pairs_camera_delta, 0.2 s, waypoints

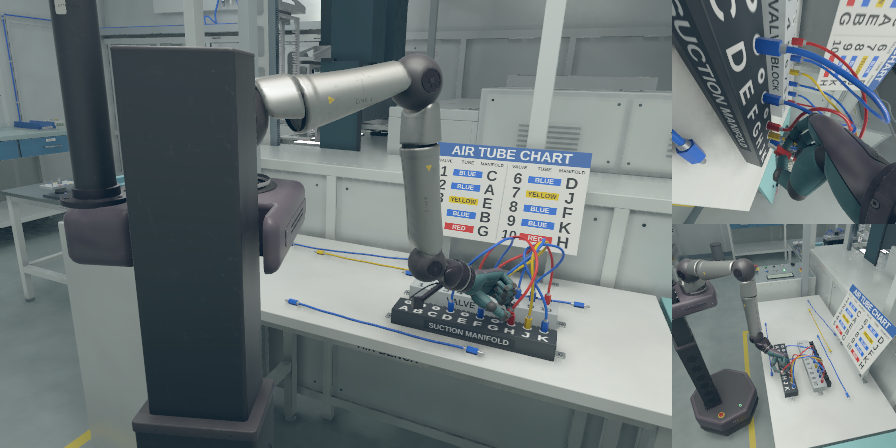R 380 195 1009, 73 65 -22, 48 -25 84, 0, tips 18 35 105, 19 57 107, 6 45 63, -10 42 56, -22 42 51. Base. Camera 554, 2 -96 -29

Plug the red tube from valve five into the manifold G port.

position x=+5 y=-4 z=+31 rotation rx=+0.2 ry=-2.2 rz=-0.4 grip=-1 thumb thumb_x=+2 thumb_y=+23 thumb_z=-14 index index_x=+5 index_y=-22 index_z=-16 ring ring_x=+0 ring_y=+0 ring_z=+0 little little_x=+0 little_y=+0 little_z=+0 | base forward=+0 left=+0 turn_left=+0.0
